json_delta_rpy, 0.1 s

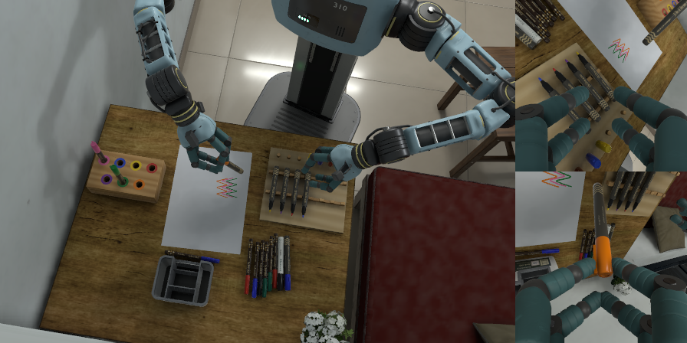R 594 -58 232, 21 62 -76, -55 72 43, 10, tips 19 -11 128, 19 15 131, -19 4 127, -19 -5 127. L 478 147 146, 30 -60 -74, -42 -78 46, 23, tips 19 19 131, 19 -19 131, -19 -19 131, -19 19 131. Base. Camera 957 171 1235, -36 -13 -93, -44 90 4

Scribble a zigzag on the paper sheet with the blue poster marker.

{"right": {"position": {"x": 7.1, "y": -15.5, "z": 1.6}, "rotation": {"roll": -2.2, "pitch": -1.4, "yaw": -3.1}, "grip": 0.00, "index": {"index_x": 1.0, "index_y": -0.4, "index_z": -1.7}}, "left": {"position": {"x": 1.3, "y": 2.5, "z": -4.6}, "rotation": {"roll": 0.8, "pitch": 2.4, "yaw": 2.5}}}
